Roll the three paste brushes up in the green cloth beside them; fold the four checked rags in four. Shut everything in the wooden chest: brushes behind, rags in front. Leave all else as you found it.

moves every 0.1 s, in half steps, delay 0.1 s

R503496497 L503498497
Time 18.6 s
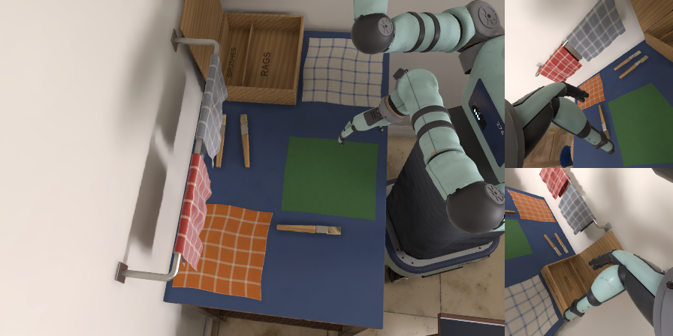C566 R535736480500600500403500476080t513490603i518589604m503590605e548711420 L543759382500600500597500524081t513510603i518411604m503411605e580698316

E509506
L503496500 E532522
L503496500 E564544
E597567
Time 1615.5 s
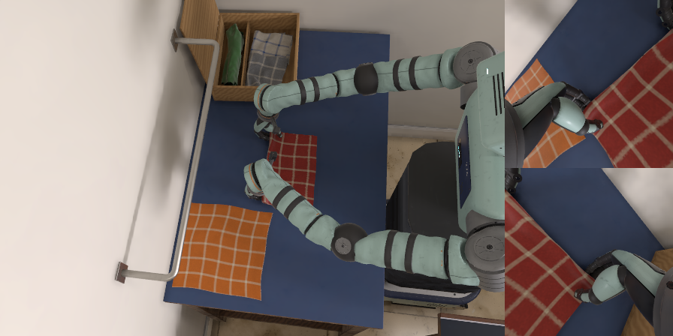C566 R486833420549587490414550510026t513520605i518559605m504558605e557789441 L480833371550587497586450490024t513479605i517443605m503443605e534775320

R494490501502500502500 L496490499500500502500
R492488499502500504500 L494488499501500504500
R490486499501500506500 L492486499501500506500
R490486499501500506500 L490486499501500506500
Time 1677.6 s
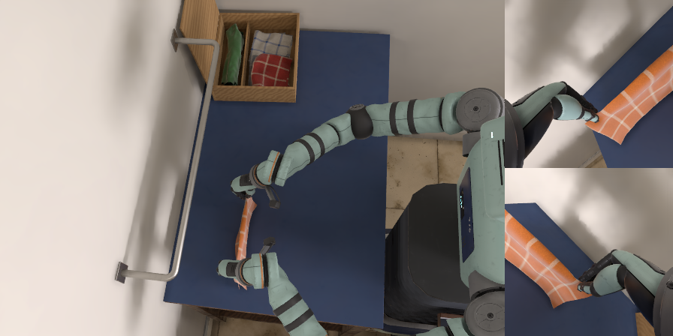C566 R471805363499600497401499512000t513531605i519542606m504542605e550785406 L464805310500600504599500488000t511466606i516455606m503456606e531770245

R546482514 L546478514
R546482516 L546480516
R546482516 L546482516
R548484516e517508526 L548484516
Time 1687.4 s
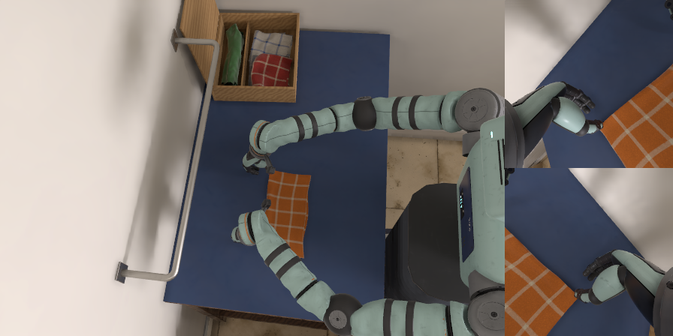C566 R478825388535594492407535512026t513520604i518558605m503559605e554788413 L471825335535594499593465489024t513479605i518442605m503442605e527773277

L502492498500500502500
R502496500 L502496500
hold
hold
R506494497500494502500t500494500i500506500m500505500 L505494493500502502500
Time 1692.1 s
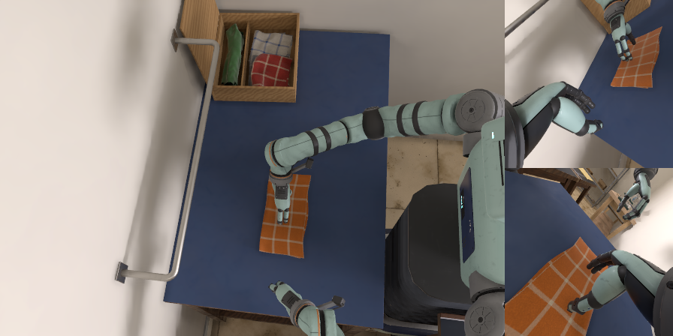C566 R494830359501600500488500401066t512500604i518579605m503579605e561798409 L494809293490599509574514434024t513479605i518442605m503442605e556773213

R502518500
R502520500
R504516501
R504510501
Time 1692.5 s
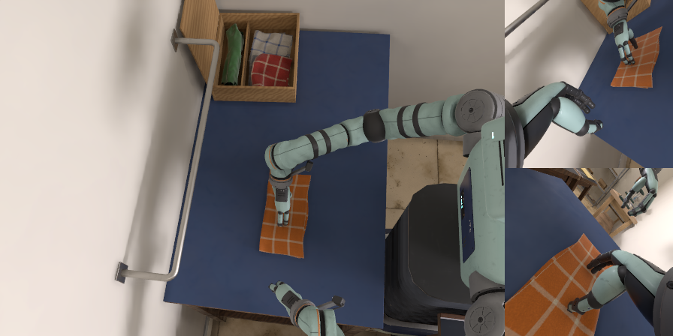C566 R494835359501600500488500401066t512500604i518579605m503579605e562799408 L494809293490599509574514434024t513479605i518442605m503442605e556773213

R502508502
R502506500
R502502500
R502502502
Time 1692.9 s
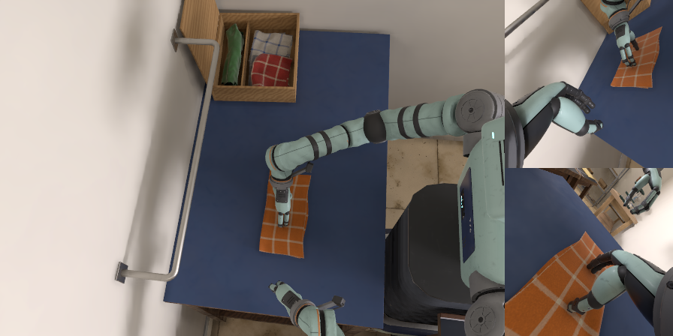C566 R494836359500600500488500401066t512500604i518579605m503578605e562800408 L494809293490599509574514434024t513479605i518442605m503442605e556773213

hold
L500498502
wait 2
Rt500503500i500498500m500497501 L502496502
Rt500505500i500496500m500495500
Rt500505500i500496500
Rt500505500i500496500m500495500
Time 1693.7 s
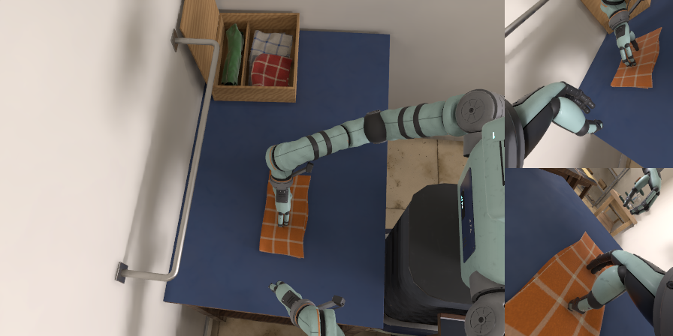C566 R494836359500600500488500401060t513503604i518576605m504576605e562800408 L494809294490599509574514434024t513479605i518442605m503442605e556773213

Rt500505500i500495500m500495500
Rt500505500m500495500
Rt500505500i500495500m500495500
Rt500505500i500495500m500495501
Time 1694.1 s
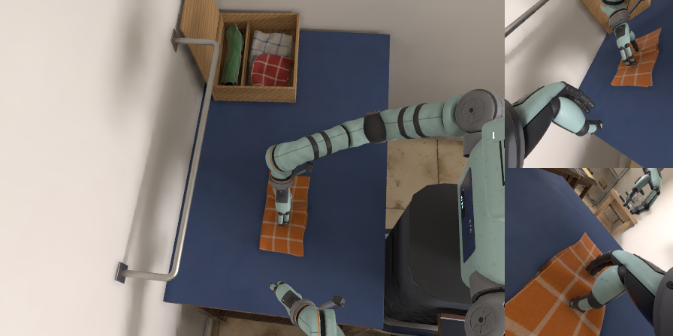C566 R494836359500600500488500401053t512506604i518572605m504572605e562800408 L494809294490599509574514434024t513479605i518442605m503442605e556773213

Rt500505500i500495500m500495501
Rt500505500i500495500m500495500
Rt500505500i500495500m500495500
Rt500505500i500495500m500495500
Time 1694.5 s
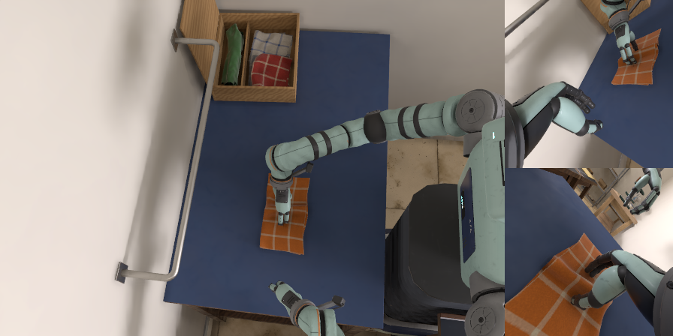C566 R494836359500600500488500401044t512510604i518567605m504567605e562800408 L494809294490599509574514434024t513479605i518442605m503442605e556773213

Ri500495500m500495500
Rt500505500i500495500m500495500
Ri500495500m500495500
Rt500505500i500495500m500496500
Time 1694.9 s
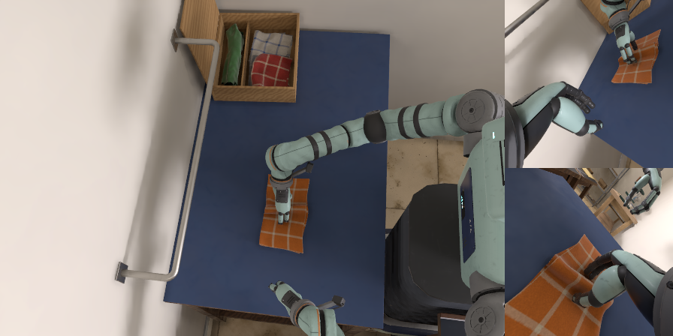C566 R494836359500600500488500401035t512514604i518562605m504561605e562800408 L494809294490599509574514434024t513479605i518442605m503442605e556773213

Ri500495500m500496500
Rt500505500i500495500m500496500
Rt500505500i500494500m500496500
Rt500505500i500494500m500496500
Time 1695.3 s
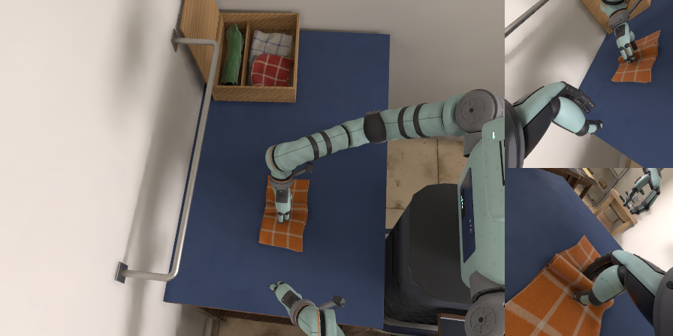C566 R494836359500600500488500401025t512518605i518556606m504556605e562800408 L494809294490599509574514434024t513479605i518442605m503442605e556773213

Rt501505500i500494500m500496500
Rt501505500i500494500m500496500
Rt500506500i500494500m500496500
Rt500506500i500493500m500496501
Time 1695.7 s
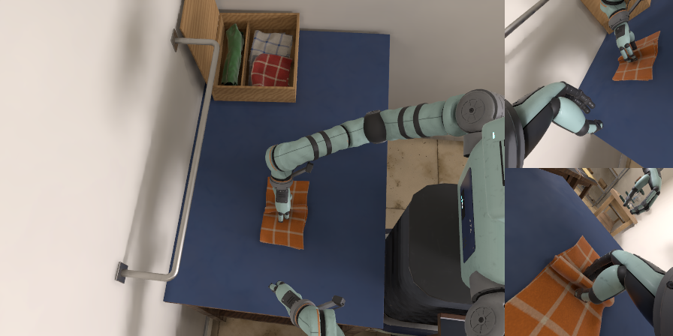C566 R494836359500600500488500401016t513522605i518551606m504552605e562800408 L494809294490599509574514434024t513479605i518442605m503442605e556773213

Rt500506499i500493499m500495500
Rt500506500i500492499m500495500
Rt500506500i500493499m500494500
Ri500493499m500495500
